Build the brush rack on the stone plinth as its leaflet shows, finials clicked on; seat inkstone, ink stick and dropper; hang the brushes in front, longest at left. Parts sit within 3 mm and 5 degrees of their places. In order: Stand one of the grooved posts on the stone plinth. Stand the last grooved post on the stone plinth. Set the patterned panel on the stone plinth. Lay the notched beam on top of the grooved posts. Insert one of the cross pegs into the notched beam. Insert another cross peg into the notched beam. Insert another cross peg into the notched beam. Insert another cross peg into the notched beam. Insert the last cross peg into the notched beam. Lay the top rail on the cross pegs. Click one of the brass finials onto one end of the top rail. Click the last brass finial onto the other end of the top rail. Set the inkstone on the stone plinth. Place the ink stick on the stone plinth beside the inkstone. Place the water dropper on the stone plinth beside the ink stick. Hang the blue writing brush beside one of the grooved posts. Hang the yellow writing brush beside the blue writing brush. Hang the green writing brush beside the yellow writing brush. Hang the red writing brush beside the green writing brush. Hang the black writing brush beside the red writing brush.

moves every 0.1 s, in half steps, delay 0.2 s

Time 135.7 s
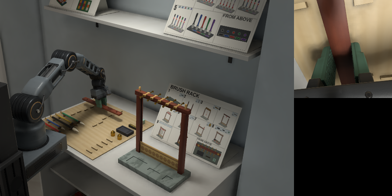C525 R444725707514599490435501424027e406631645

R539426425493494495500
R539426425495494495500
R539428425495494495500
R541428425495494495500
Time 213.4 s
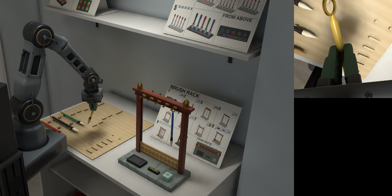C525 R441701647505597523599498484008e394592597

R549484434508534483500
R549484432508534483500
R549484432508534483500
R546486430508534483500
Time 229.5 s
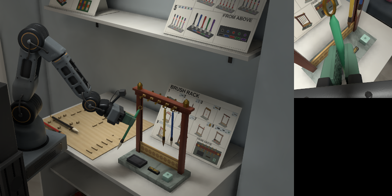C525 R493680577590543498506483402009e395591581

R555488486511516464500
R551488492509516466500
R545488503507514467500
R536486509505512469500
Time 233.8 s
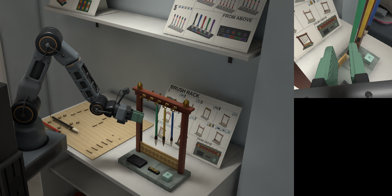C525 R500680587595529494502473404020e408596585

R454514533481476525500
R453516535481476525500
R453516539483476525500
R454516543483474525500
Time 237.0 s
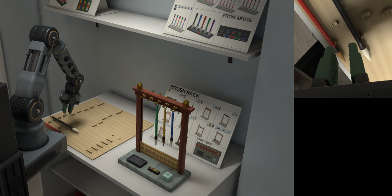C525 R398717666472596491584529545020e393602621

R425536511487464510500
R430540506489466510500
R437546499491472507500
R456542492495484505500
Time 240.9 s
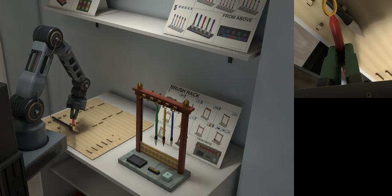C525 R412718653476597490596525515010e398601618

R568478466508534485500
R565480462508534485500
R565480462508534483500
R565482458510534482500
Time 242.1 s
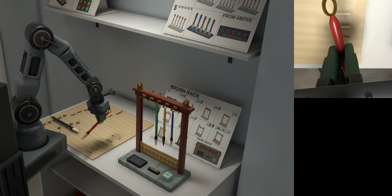C525 R453705625517597516584495446010e396592592

R549488432505530477500
R544490431504528475500
R542492431504528473500
R539494434504528473500
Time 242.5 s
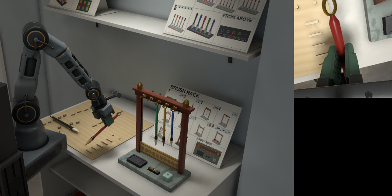C525 R465702609539591514566483427010e394591587

R539494438504528473500
R540494443506526473500
R541492449506526473500
R542488457508524471500
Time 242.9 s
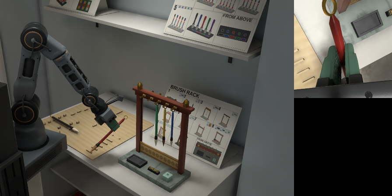C525 R473700596558581508546476415010e395591584

R541484464509522468500
R542482471509520468500
R543478475509520468500
R544474481511518468500
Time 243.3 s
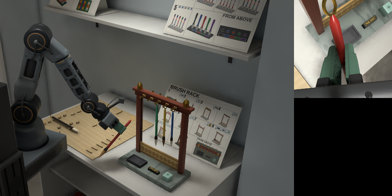C525 R481697588573568503527474407010e398592584

R544470483513516468500
R542468486513514468500
R541466488513514466500
R537464490513512466500
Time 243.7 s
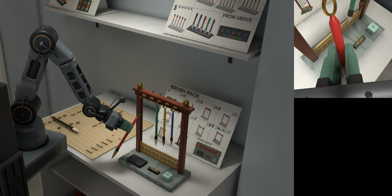C525 R491691584589546497508479403010e405594583

R535462493513510466500
R533460493513510466500
R532460495513508466500
R528460496513506466500
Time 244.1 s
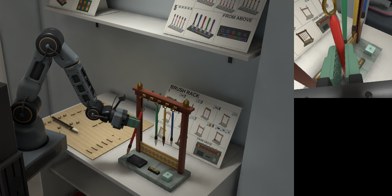C525 R498684582596526493496487401010e409596583

R524464498514506470500
R521474503509504478500
R517484508504502485500
R509492505
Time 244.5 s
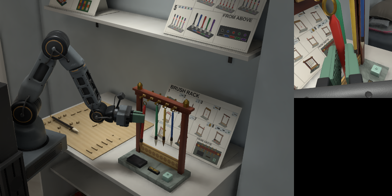C525 R504676581599504490490498401010e415599584

R503498504502500498500
hold
hold
hold
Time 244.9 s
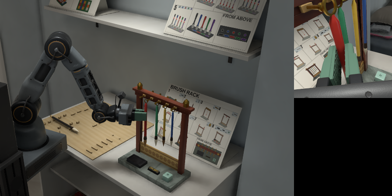C525 R505674582599499489489500401010e417600585

R502500502500502500500
R505500505500504500500
R507500507500504500500
R507500509
R507500509
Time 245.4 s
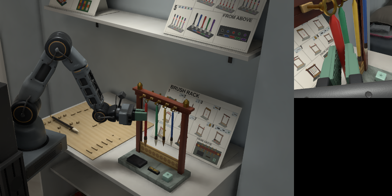C525 R506674583599499487487500401010e417600586

R507500509
R507500509
R507502507
R507504507
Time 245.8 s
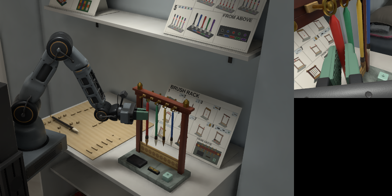C525 R507674585599499487487500401010e418601587

R507504507
R505504505
hold
hold
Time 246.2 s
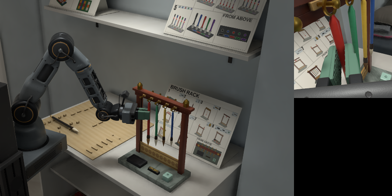C525 R509675586599499487487500401010e419602588

R500500500500500500512
hold
hold
hold
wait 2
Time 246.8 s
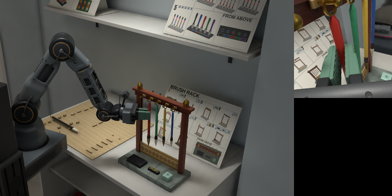C525 R509675587599499487487500401013e419602588

hold
hold
R482500503498500502500
R466502503495498507500
R458502502490498516500
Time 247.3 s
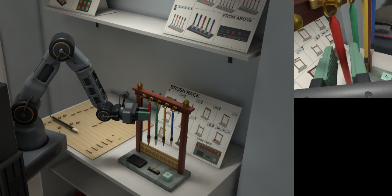C525 R509675587599499487487500401022e419602588

R462504500485496524500
R462506502482494529500
R460510506480492531500
R462512516482488531500
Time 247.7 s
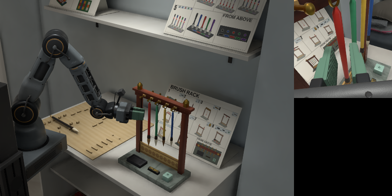C525 R502676587599509488489493401022e412598587

R463512522482484531500
R464512528482482531500
R465514534484480529500
R466514541486478526500
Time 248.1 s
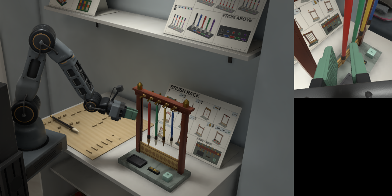C525 R493678590595530494501478403022e400593585

R466514543486476526500
R467516547488474526500
R467516551488474526500
R470516555489474524500
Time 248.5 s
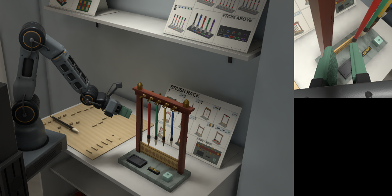C525 R486681598587549504522469408022e391591585

R468516557489472522500
R468516557489470522500
R466516560489470522500
R464518560491470522500
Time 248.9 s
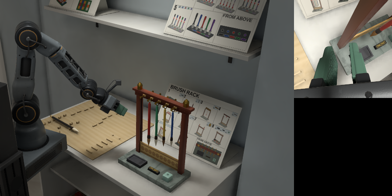C525 R479685610575564515545467417022e388590585

R463518562491468522500
R461520562491470522500
R458520561489470520500
R456522561489470520500
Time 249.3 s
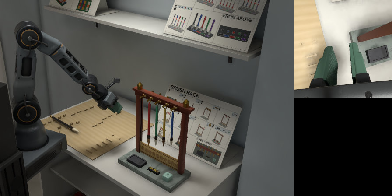C525 R471689622559577525567470432022e388590586

R455522561489468520500
R452524560491468520500
R450526558491470520500
R447526554489470520500
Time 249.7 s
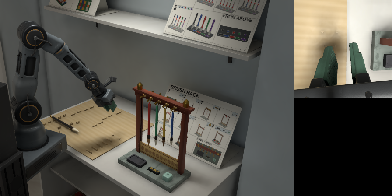C525 R461694637539587530586477455022e392591591

R447528552487468520500
R445528551489468520500
R443528551488468518500
R440530547486468516500
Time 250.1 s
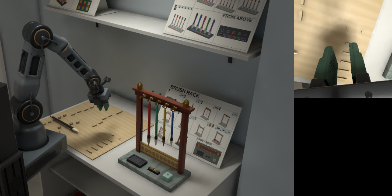C525 R451700647521593529596486474022e395593596

R440530545486468516500
R438530544486468516500
R437530540488468516500
R435530538486468516500
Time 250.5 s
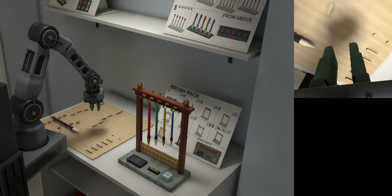C525 R439706657503598522600497498022e398596604

R435530538486468514500
R435530536488468512500
R432528534488466512500
R432526532488466512500
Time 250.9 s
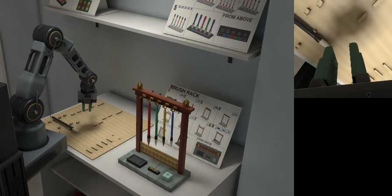C525 R424713667487599509596510524022e399601617

R432528532488466512500
R432528530487466510500
R429526529487466508500
R427524527487466508500
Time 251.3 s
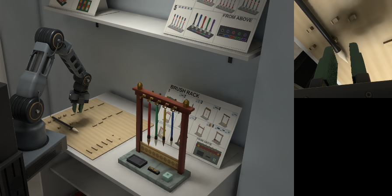C525 R411718673479598497588520544022e397606625

R425526527489466508500
R431532522491468507500
R438536515493472505500
R458536504494482503500
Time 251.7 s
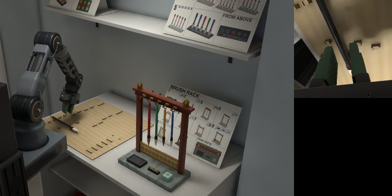C525 R395724679476595481573530562022e392613636

R477532497
R493520495
hold
R500500500
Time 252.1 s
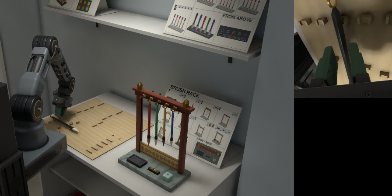C525 R385732681477594474563535570022e387619643

hold
R500502500
R497510496500498502500
R495520495
R495524493
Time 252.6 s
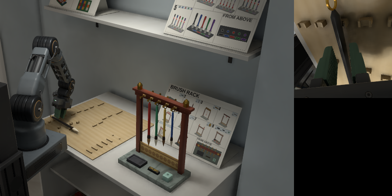C525 R385733681477594474563534570022e387620643

R495522493
R495514497
hold
hold
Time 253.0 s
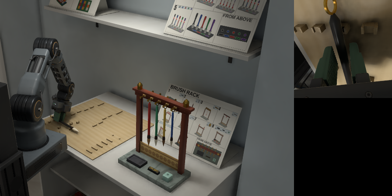C525 R384738679476594474562535570022e387622644

R502498500500500500478
hold
hold
hold
hold
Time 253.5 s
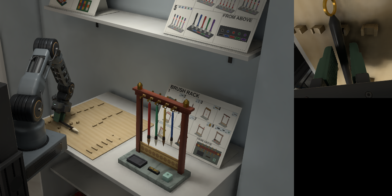C525 R384738679476594474562535570022e387622645

hold
hold
hold
R500484500
R500466500500502500500
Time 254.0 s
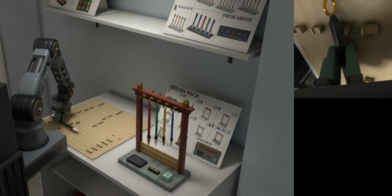C525 R384738679476594474562535570012e387622645

R506462497504512501500
R512470496511524504500
R520476497515532504500
R526478498514534502500
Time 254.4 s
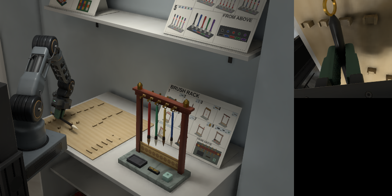C525 R385732679474594478566534568012e387618641

R530480500514534500500
R535482501516536496500
R538482500515536494500
R542482500513534492500
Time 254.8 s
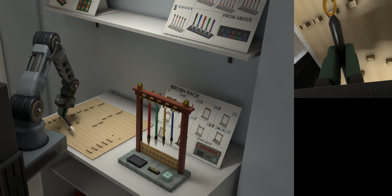C525 R390727679470595496580528552012e391612635

R544482499513534492500
R546482499513536492500
R548482497511536490500
R550482495511536490500
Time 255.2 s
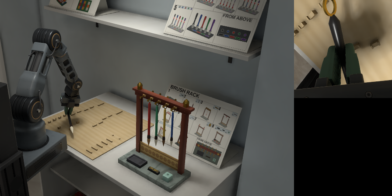C525 R399723679476596513593519532012e394607628

R549482493513534490500
R551482490511534490500
R551482490511536490500
R553484486511536490500
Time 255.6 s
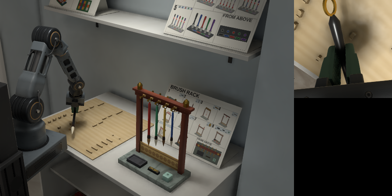C525 R412719677490596527599509504012e396602620

R554484482510536488500
R554482482510536488500
R554484480508536489500
R555484476508536489500
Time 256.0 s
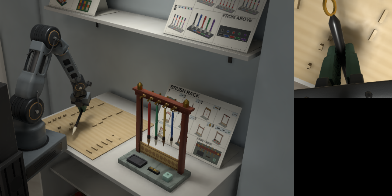C525 R423715674506593536598503478012e396599615

R554484472508536489500
R554484470510534488500
R552486468508534489500
R553486464508536489500
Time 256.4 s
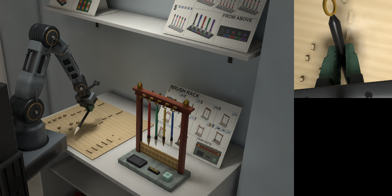C525 R434712668523590538588497453012e396597610

R553486460508536489500
R552484458508536487500
R550486456508536487500
R550486454508536487500
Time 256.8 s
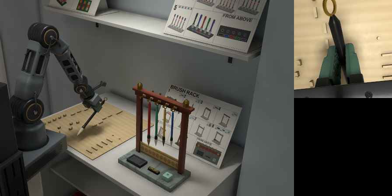C525 R446708660540584536573495432012e397596606

R549486450508534487500
R549484446506534485500
R546484443506536485500
R544484441506536485500
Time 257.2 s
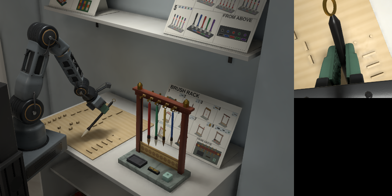C525 R456705649557577528552493415012e397595603

R544482439506536483500
R541482437505534481500
R539484434505534481500
R538482432503534481500
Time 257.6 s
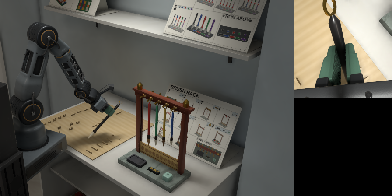C525 R465701636571569515528492404012e398594600

R536480428503534481500
R536478426503532479500
R535476424501532478500
R535476422500530476500
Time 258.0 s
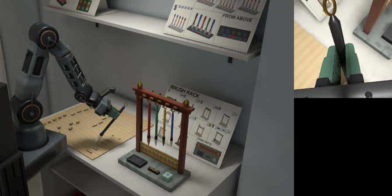C525 R472698623580559500505493400012e399594599

R533474422500528474500
R533470422498526470500
R537464424497522468500
R540460429497516466500
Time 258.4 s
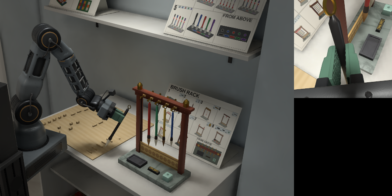C525 R480692606588544482483495402012e402595597

R544454439495508464500
R546452453494500462500
R546452469497492466500
R542456484498486472500
